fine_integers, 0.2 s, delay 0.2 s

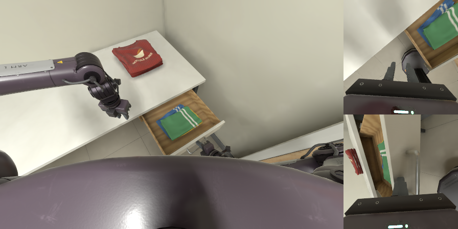R 327 -161 756, 66 42 -62, -53 -33 -78, 0. L 397 233 975, 0 1 -100, -18 -98 -1, 29. Base. Head 0 62. Camera 117 -1 1520, 47 0 -88, 0 -100 0
32657,-16113,75552,-20124,11101,-5268,0,39674,23314,97463,-31215,2831,-40,2893,0,0,0,11,10806

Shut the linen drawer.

36475,-13783,75484,-20104,11076,-5275,17,39731,23316,97386,-31220,2835,-16,2893,12,7,4,11,10804
